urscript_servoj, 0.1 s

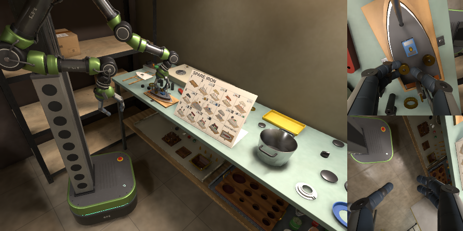R joints -3 -48 130 0 -104 1, 162 -217 164, 31 1 -95, 95 4 31, 49, tips 0 -34 146, 12 32 147, -12 32 147. L joints -9 26 42 5 -108 8, 506 141 55, 0 0 -100, -100 2 0, 18, tips 0 19 145, 12 -16 146, -12 -16 146. Torso joints 839. Base. Camera 152 -1129 775, 27 76 -59, 95 -31 4
servoj([-0.0527, -0.8425, 2.2749, 0.0034, -1.8172, 0.0138]) # right
rq_move(155) # right
set_thumb([0.000, -0.034, 0.146]) # right
set_index([0.012, 0.032, 0.147]) # right
set_middle([-0.012, 0.032, 0.147]) # right
servoj([-0.1625, 0.4541, 0.7380, 0.0921, -1.8852, 0.1347]) # left
rq_move(218) # left
set_thumb([0.000, 0.019, 0.145]) # left
set_index([0.012, -0.016, 0.146]) # left
set_middle([-0.012, -0.016, 0.146]) # left
set_torso([0.839])
set_base([0.000, 0.000, 0.0000])

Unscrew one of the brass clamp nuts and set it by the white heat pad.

set_index([0.012, 0.033, 0.147]) # right
set_middle([-0.012, 0.033, 0.147]) # right
servoj([-0.1244, 0.4222, 0.7935, 0.2612, -1.8581, 0.3859]) # left
rq_move(255) # left
set_thumb([0.000, 0.007, 0.140]) # left
set_index([0.012, -0.005, 0.142]) # left
set_middle([-0.012, -0.007, 0.142]) # left
set_base([0.000, 0.000, -0.0001])
